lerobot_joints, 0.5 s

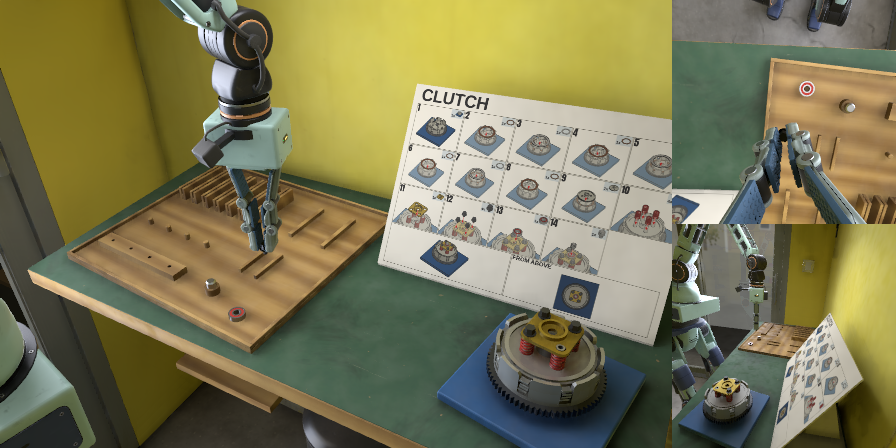R joints -22 22 -21 122 13 38 -37, 426 29 142, -1 0 -100, -50 87 1, 9. Torso joints 400. Base. Camera 8 -545 610, 59 60 -54, 69 -72 -6
{"j1.pos": -22.1, "j2.pos": 21.9, "j3.pos": -20.9, "j4.pos": 122.0, "j5.pos": 12.8, "j6.pos": 38.5, "j7.pos": -37.4, "grip.pos": 6, "t1.pos": 400.2, "forward.pos": 0.0, "left.pos": 0.0, "turn_left.pos": 0.0}

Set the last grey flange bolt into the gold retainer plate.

{"j1.pos": -4.7, "j2.pos": 23.8, "j3.pos": -19.6, "j4.pos": 114.1, "j5.pos": 10.9, "j6.pos": 44.1, "j7.pos": -63.6, "grip.pos": 0, "t1.pos": 400.2, "forward.pos": -0.1, "left.pos": 0.0, "turn_left.pos": 0.0}
